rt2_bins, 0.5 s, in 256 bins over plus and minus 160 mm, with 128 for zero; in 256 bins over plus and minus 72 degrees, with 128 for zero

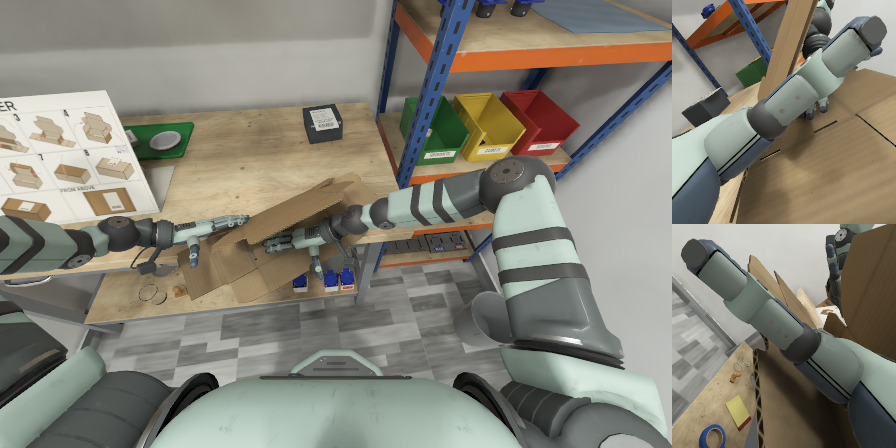R 415 102 860, -1 33 -94, -7 94 33, 81, tips 103 1 26, 22 122 80, 3 131 83, -16 123 80. L 405 277 915, -11 -43 -89, -67 69 -25, 81, tips 103 -2 27, 18 -121 80, 4 -131 83, -15 -121 82. Base. Head 0 56. Camera 123 1 1443, 56 0 -83, 0 -100 0

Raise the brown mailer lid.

0 128 128 128 128 128 128 0 128 128 128 130 128 129 130 127 129 131 127 131 140 132 155 91 170 128 0 128 128 128 139 128 126 128 129 128 128 128 128 128 128 128 128 128
